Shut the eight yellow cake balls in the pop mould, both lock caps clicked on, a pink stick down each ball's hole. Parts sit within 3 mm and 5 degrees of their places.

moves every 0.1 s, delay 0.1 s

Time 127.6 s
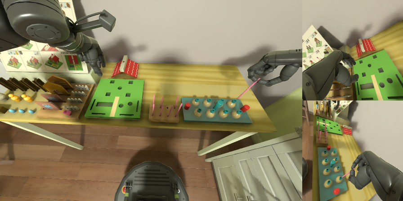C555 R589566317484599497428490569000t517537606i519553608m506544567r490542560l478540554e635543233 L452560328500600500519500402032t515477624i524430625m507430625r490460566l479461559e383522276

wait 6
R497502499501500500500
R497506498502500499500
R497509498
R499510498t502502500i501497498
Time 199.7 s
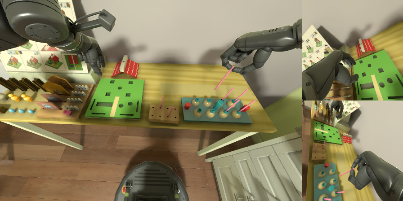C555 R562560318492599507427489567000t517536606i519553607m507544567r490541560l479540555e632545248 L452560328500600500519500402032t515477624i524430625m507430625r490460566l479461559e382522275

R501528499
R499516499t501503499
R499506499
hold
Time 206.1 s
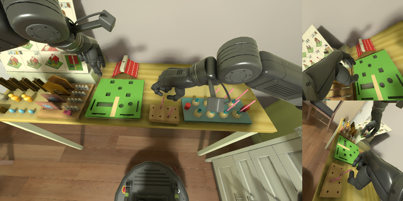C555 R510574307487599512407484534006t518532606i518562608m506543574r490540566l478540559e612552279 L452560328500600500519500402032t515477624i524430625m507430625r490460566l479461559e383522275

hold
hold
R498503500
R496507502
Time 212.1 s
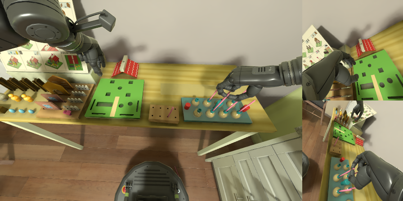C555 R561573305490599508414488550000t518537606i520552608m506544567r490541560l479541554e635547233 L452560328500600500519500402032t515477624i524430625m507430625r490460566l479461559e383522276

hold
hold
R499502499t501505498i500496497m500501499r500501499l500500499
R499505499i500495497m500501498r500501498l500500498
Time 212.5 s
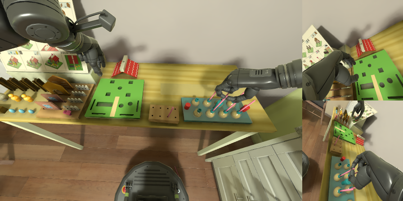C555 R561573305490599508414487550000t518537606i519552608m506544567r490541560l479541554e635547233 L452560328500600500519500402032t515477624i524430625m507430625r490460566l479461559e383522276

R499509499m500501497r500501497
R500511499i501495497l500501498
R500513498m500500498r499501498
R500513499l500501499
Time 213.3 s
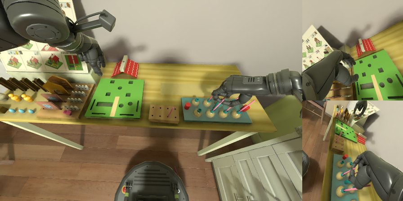C555 R561580305490599508414487550000t518537606i519552608m506545563r490543557l478542551e635547231 L452560328500600500519500402032t515477624i524430625m507430625r490460566l479461559e383522276

R499499499t501504498i501496498r500500499
Rt500501500i500499500
R499498499t500499500i500501500r500500501
Rt500498500r500500501
R500497499t500498500i500502500
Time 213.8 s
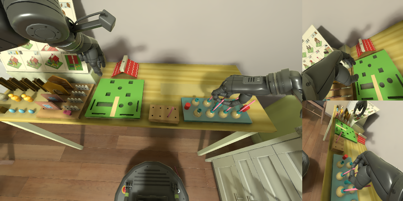C555 R561579305490599508414488550000t518535606i519553608m506545563r490543557l478542551e635547231 L452560328500600500519500402032t515477624i524430625m507430625r490460566l479461559e383522276

R500496499t500497501i499503500
R500492499t500495500i499507500m500500502r500500501l500499501
R498486499501498501500t500497500i499507500m500499506r500500503l500500503
R493475498501496501500t500499500m500498507r500498506l500499504
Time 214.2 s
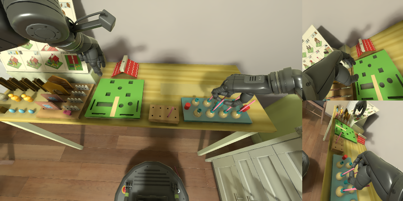C555 R561577305490599508414487549006t518531606i518559608m506544565r490542558l478541552e635547232 L452560328500600500519500402032t515477624i524430625m507430625r490460566l479461559e383522276

R486468497501494500500t500501500m500499507l501497504e498498518
R470473494502491500500m500500505r500500503l501498504
R456486491503489501500r500500502
R446498489502489501500r500500502
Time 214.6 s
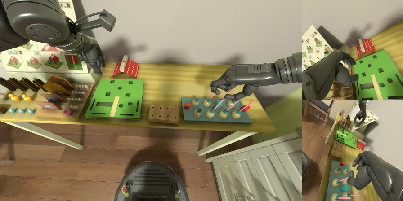C555 R551568303488599509409485539005t518532606i518562608m506543573r490541563l478539557e634547241 L452560328500600500519500402032t515477624i524430625m507430625r490460566l479461559e383522276

R444502489502491501500m500501501r500499503l500500502
R443505489502492501500r500500502
R444506489502492501500m500500501r500499501e479504547
R449506489502492501500e478503543
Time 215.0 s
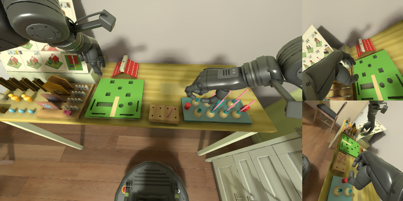C555 R530570299486599510406484528006t518532606i518562608m506544574r490541566l478539559e627550259 L452560328500600500519500402032t515477624i524430625m507430625r490460566l479461559e383522276

R457506491502493501500e479503536
R472508493502495501500e486505522
R485510496
R496507498
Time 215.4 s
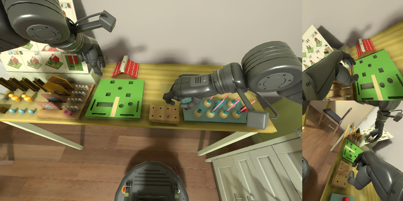C555 R518573297485598511404483521006t518532606i518562608m506543574r490540566l478539559e621551269 L452560328500600500519500402032t515477624i524430625m507430625r490460566l479461559e383522275

hold
R501500499
hold
hold
hold
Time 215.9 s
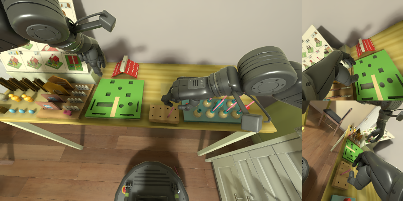C555 R518574297484598511404482521006t518532606i518562608m506543574r490540566l478539559e621552269 L452560328500600500519500402032t515477624i524430625m507430625r490460566l479461559e383522275

hold
hold
R501499500
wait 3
R497503500
R495508500
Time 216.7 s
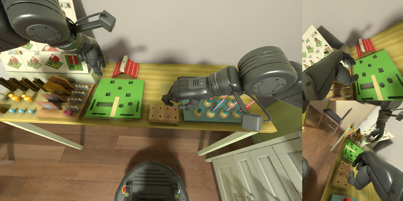C555 R517575297484598511404482521006t518532606i518562608m506543574r490540566l478539559e621552269 L452560328500600500519500402032t515477624i524430625m507430625r490460566l479461559e383522276

R495512501
R497513500t500503500i501497500
R498509500t500505500i501495500
R499506499i501495500
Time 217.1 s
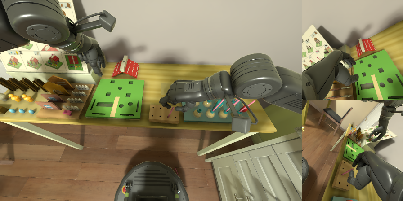C555 R516579298484598511404482521002t518534606i519559608m506543574r490540566l478539559e620554269 L452560328500600500519500402032t515477624i524430625m507430625r490460566l479461559e383522275

Ri500495500
Ri500495500
Ri500495500
Rt500497500i500499500
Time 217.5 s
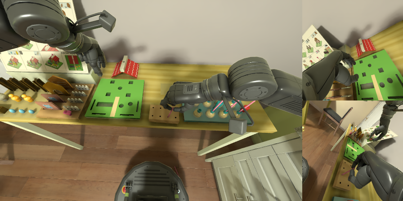C555 R516580298484598511404482521000t518536607i519554609m506543574r490540566l478539559e620555269 L452560328500600500519500402032t515477624i524430625m507430625r490460566l479461559e383522275

Rt500500499i500498498m500500499r500501499l501500499
Rm500500497r500500497l501500498
Rt500503499i501497498l501500497
Rm500500497r500500497
R501496499m500500497l500501498
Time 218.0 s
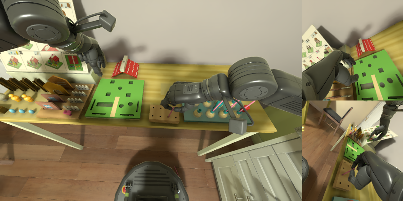C555 R516580298484598511404482521000t518536606i519553607m506543571r490540563l479539557e620555269 L452560328500600500519500402032t515477624i524430625m507430625r490460566l479461559e383522275

R501490499r500501498
R501480498499501500500m500501498r500501498l500501499
R501470498499502500500l500500499
R506464501498504500500
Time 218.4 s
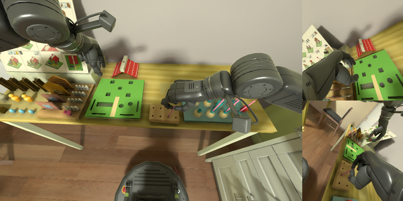C555 R517575297484598511404482522000t518536606i519553607m507544568r490541561l479540555e620552270 L452560328500600500519500402032t515477624i524430625m507430625r490460566l479461559e383522275

R514463508497507499500
R527470517497509498500
R538483525497509498500
R547494530497509498500e515497476
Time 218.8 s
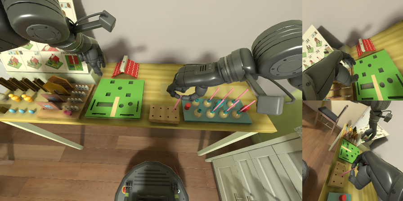C555 R525563303487599509407485533000t518536606i519553607m507544568r490541560l478540555e623547267 L452560328500600500519500402032t515477624i524430625m507430625r490460566l479461559e383522276

R550499533496509498500e514499477
R547500531497509498500
R542501528497509498500
R532503521498507498500
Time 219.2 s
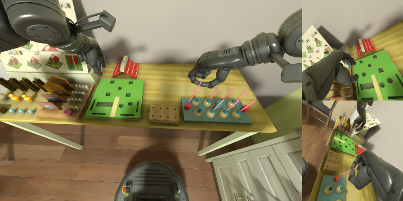C555 R541563314490599505410488543000t518536606i519553607m507544568r490541560l478540555e627547260 L452560328500600500519500402032t515477624i524430625m507430625r490460566l479461559e383522276

R520507513
R508508505
R502505501
hold
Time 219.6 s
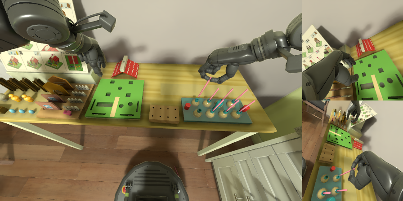C555 R549566319491600504412490547000t518536606i519553607m507544568r490541560l478540555e628548258 L452560328500600500519500402032t515477624i524430625m507430625r490460566l479461559e383522275

hold
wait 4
Rt501503499i500498500m500500499r500501499
R499498499
hold
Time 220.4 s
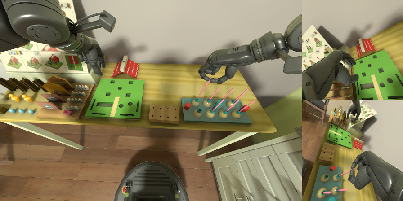C555 R549566319491600504412490547000t518537606i519553608m507544568r490541560l478540555e628548258 L452560328500600500519500402032t515477624i524430625m507430625r490460566l479461559e383522275

R499499499
hold
hold
R499502498501500501500
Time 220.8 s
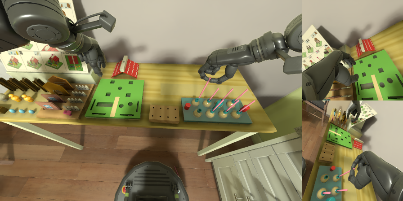C555 R548566319491600504412490547000t518537606i519553608m507544567r490542560l478540555e628548258 L452560328500600500519500402032t515477624i524430625m507430625r490460566l479461559e383522275

R499506498503500501500
R499509498
R499510499i500497499
R499513499
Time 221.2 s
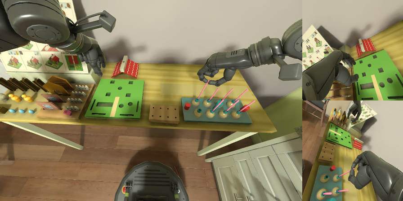C555 R548569318490599507412488547000t518537606i519553608m507544567r490542560l478540555e628549256 L452560328500600500519500402032t515477624i524430625m507430625r490460566l479461559e383522276

R500515500
R500511499
R500504499
hold
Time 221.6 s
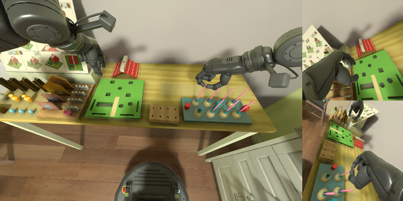C555 R548573319490599507412488547000t518537606i519553609m507544567r490542560l478540555e629551255 L452560328500600500519500402032t515477624i524430625m507430625r490460566l479461559e383522275

hold
R500502499t501505498i501495497m500500499r500500499l500501499
R500505499m500500498r500501498l500501498
R500509499t501506497m500500497r500501497
R499511499i501495497l500501498
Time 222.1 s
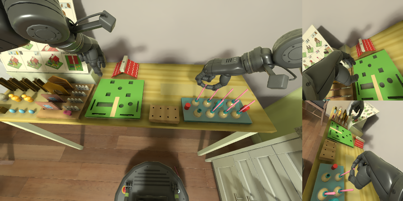C555 R548575319490599507412488547000t518537606i519552608m507544566r490542558l478541553e629551255 L452560328500600500519500402032t515477624i524430625m507430625r490460566l479461559e383522276

R499514499m500501498
R499514499r499500499l500501499
R500510499
hold
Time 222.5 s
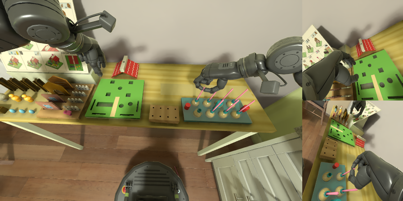C555 R548579319490599507412488547000t518537606i519553608m507545563r490543557l478542552e629552254 L452560329500600500519500402032t515477624i524430625m507430625r490460566l479461559e383522276

hold
hold
hold
hold
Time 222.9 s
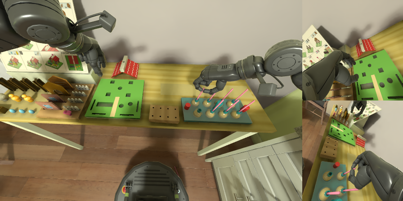C555 R548580319490599507412488547000t518537606i519552608m507545563r489543556l478542551e629552254 L452560328500600500519500402032t515477624i524430625m507430625r490460566l479461559e383522276

hold
hold
hold
hold
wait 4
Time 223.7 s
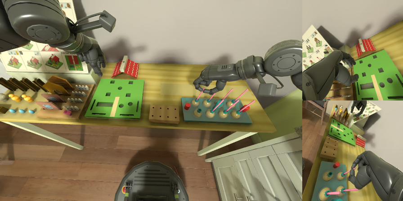C555 R548580319490599507412488547000t518537606i519552608m507545563r489543556l478542551e629552254 L452560328500600500519500402032t515477624i524430625m507430625r490460566l479461559e383522276

hold
hold
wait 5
Rt500503499i500497498
R500498499t501500500i500499500
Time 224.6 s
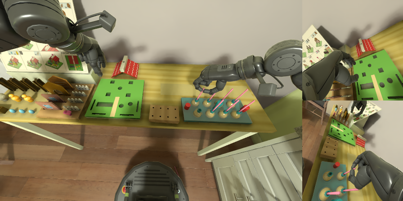C555 R548580319490599507412488547000t518537606i519553608m507545563r489543556l478542551e629552254 L452560328500600500519500402032t515477624i524430625m507430625r490460566l479461559e383522276

Rt500499500i500501500
R500497500t500498500i500502500
Rt500497500i500503500
R499496499t500497500i500503500
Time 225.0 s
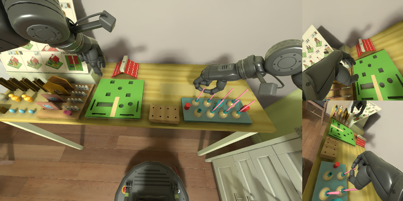C555 R548579319490599507412488547000t518535606i519555608m507545563r489543556l478542551e629552254 L452560328500600500519500402032t515477624i524430625m507430625r490460566l479461559e383522276

R499493499t500496500i499507500m500499504r500500502l501498502
R499488499t500498500m500500506r501497504l500499503
R501479499m500500506r501498506l501498505
R504470496m500500506r500499503e500490502
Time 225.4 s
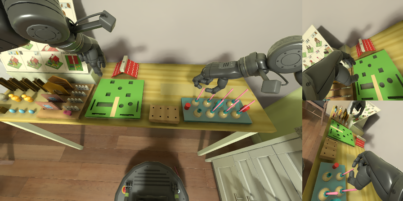C555 R548576319490599507412488547006t518532606i518561608m507545569r490540560l478541554e629551254 L452560328500600500519500402032t515477624i524430625m507430625r490460566l479461559e383522275

R512463491m500499505r500500502l500500503e504486493
R521462486t499497500i499503499r500500502l500500502
R525467483t499492501i499508500
R525475483i499507500m500500501r500500502
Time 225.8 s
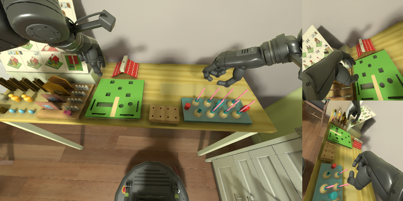C555 R555562314490599507412488547010t517529606i518565608m507544573r490540563l478540558e631547250 L452560328500600500519500402032t515477624i524430625m507430625r490460566l479461559e383522276

R519483487r500500502l501500501
R512489492r500500502
R505494496r500500502
R502497498500500500500l500499501
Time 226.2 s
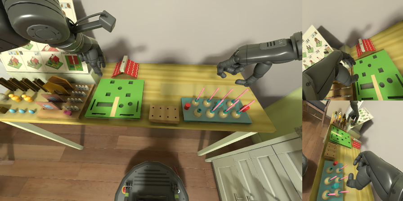C555 R561558311490599507412488547017t517524607i517569608m507544574r490540566l479540559e633545245 L452560329500600500519500402032t515477624i524430625m507430625r490460566l479461559e383522276

hold
hold
hold
R499499499500496499500t500506500i501495500
R499499498500491499500
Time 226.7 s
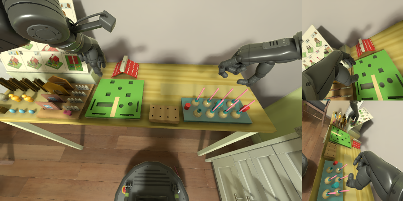C555 R561558311491599507411488544014t517527607i517567608m507544574r490540566l479539560e633545245 L452560329500600500519500402032t515477624i524430625m507430625r490460566l479461559e383522276

R499499498499485498500i500495500
R499499498499481497500i500496500
R499499498499479497500
R499499497500479497500t500501499
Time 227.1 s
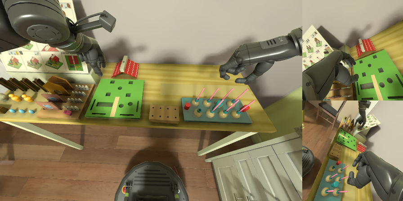C555 R561558310492600504404491525008t517530607i518562608m507544574r490540566l479539560e631546251 L452560329500600500519500402032t515477624i524430625m507430625r490460566l479461559e383522276

R499499497500479497500t500498499i500498499
R499499497500479497500t501501498i501496498m500500499r500500498l500500499
R499499497499479497500t501500500i500499500m499500500r499500500l501500500e490498521
R499499497499479497500t500503499i500498499m500500499r500500499l500500499
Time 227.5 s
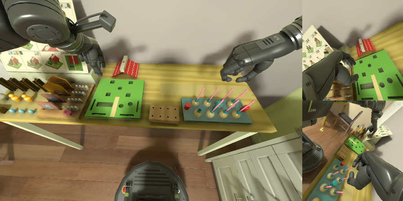C555 R561558309495600502400495497006t518531606i518559607m506544573r490540565l479539559e627547259 L452560328500600500519500402032t515477624i524430625m507430625r490460566l479461559e383522276

R499499497499479496500t500501501i500502501m500500501r500500501l500500501
R499499497499479497500m500500501
R499499498500482497500t500500501
R499498498500487498500
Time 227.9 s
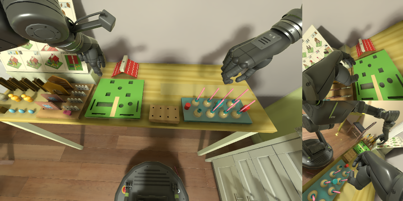C555 R561557308499600500404499471005t518532606i518561608m506544574r490540566l478539560e623546266 L452560328500600500519500402032t515477624i524430625m507430625r490460566l479461559e383522275

R499498498500493498500
R499499498500497499500
R500499499500499500500
hold
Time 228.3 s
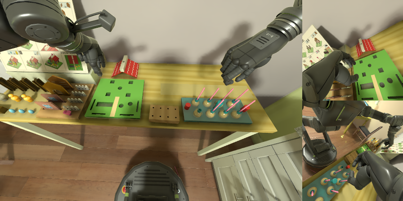C555 R561557308500600500407500464005t518532607i518561608m506544574r490540566l478539560e622546267 L452560328500600500519500402032t515477624i524430625m507430625r490460566l479461559e383522275

hold
R499499499
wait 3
B497501504
B489503515
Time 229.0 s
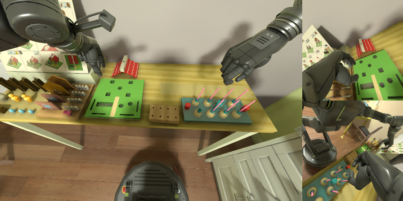C555 R560557308500600500407500464005t518532607i518561608m506544574r490540566l478539560e622546267 L452560328500600500519500402032t515477624i524430625m507430625r490460566l479461559e382522275

B477505530
B464507546
B454509559
B447510568
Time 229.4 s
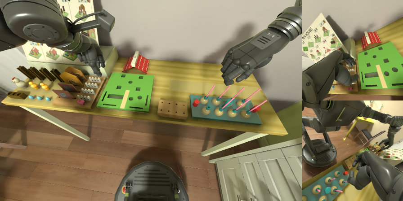C555 R560557307500600500407500464005t518532607i518561608m506544574r490540566l478539560e622546266 L451559327500600500519500402032t515477624i524430625m507430625r490460566l479461559e382522274

B443510572
B443510573
B446509571
B452509563
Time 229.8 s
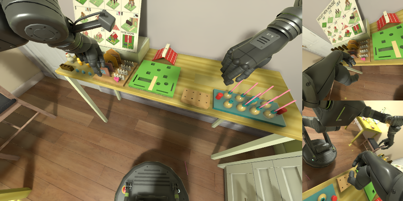C555 R561557308500600500407500464005t518532607i518561608m506544574r490540566l478539560e623546268 L452560328500600500519500402032t515477624i524430625m507430625r490460566l479461559e383522276

B461508551
B471506538
B484503522
hold
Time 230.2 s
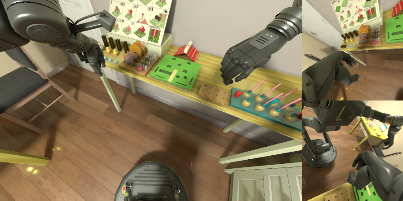C555 R561557309500600500407500464005t518532607i518561608m506544574r490540566l478539560e623546269 L452560329500600500519500402032t515477624i524430625m507430625r490460566l479461559e383523277

hold
hold
hold
hold
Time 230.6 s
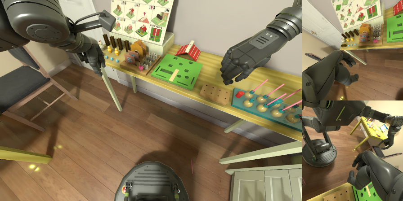C555 R560557308500600500407500464005t518532607i518561608m506544574r490540566l478539560e622546267 L452560328500600500519500402032t515477624i524430625m507430625r490460566l479461559e383522275

hold
hold
hold
R495504498499501500500
